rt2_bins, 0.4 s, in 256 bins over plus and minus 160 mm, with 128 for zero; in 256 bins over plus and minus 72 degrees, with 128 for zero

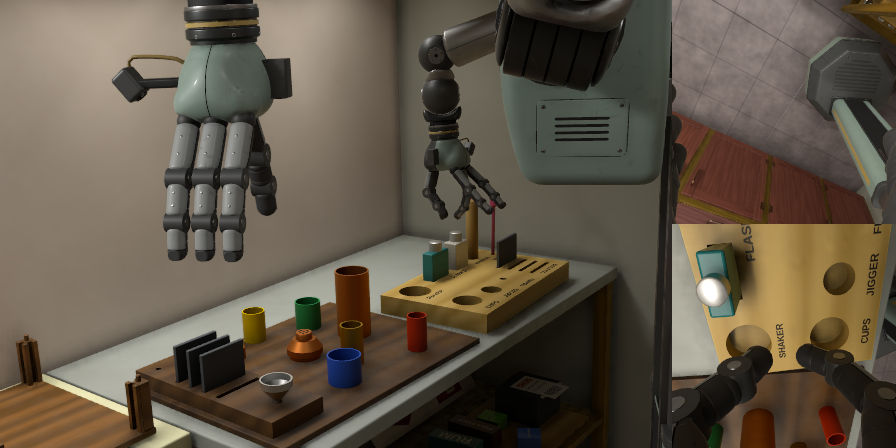R 281 -585 196, -7 6 -100, -92 39 9, 15, tips 0 -17 145, 23 102 129, 0 16 146, -23 99 132. L 333 449 433, 0 0 -100, 0 -100 0, 126, tips 0 76 145, 23 -74 147, 0 -74 147, -23 -74 147. Base. Camera 70 1122 599, 25 -94 -24, -97 -24 -5

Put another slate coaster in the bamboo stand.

0 166 193 125 128 127 127 226 128 128 128 128 128 128 128 128 128 128 127 129 128 128 128 128 128 128 0 128 128 128 128 128 128 128 128 128 128 128 128 128 128 128
